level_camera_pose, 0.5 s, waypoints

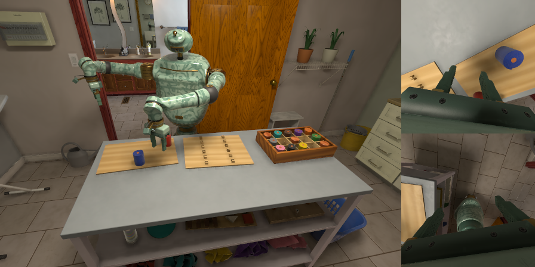R -632 461 1103, 0 100 1, -57 -1 82, 110. L -188 539 733, 1 100 0, -88 1 47, 51. Base. Camera 1492, 1 53 85, 100 -2 0
R342615526500600501443499582110 L453635433501600500412501547051 B500500500

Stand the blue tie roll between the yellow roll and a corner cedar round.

B506447446
